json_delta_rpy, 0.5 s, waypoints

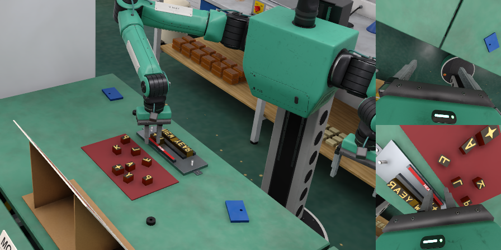R 504 -254 58, -1 1 -100, 77 -63 -1, 28. L 467 424 233, 0 0 -100, 0 -100 0, 110. Base. Camera 1672 720 1055, -70 -50 -52, -62 78 9

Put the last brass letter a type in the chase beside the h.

{"right": {"position": {"x": 109.9, "y": 16.6, "z": -5.2}, "rotation": {"roll": -0.4, "pitch": 0.1, "yaw": -48.2}}, "left": {"position": {"x": 0.1, "y": 0.1, "z": -0.4}, "rotation": {"roll": 0.0, "pitch": 0.1, "yaw": 0.0}}, "base": {"forward": 0.1, "left": 0.1, "turn_left": 0.0}}
